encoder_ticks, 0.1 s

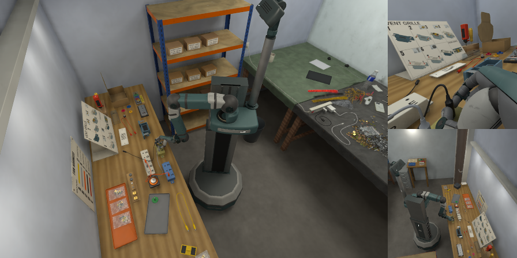R joints 89 83 111 -83 57, 107 -509 39, 52 -62 -59, -66 -73 19, 0, tips 23 36 106, 18 57 108, 6 45 63. Torso joints 794. Base. Camera 1029 -131 1311, -66 -6 -75, -9 100 0
3058,2994,3306,1105,2702,0,23,36,106,18,57,108,6,45,63,794,0,0,2048

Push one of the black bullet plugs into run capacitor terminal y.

3058,3009,3291,1108,2702,0,20,58,91,24,35,92,6,45,64,794,0,0,2048
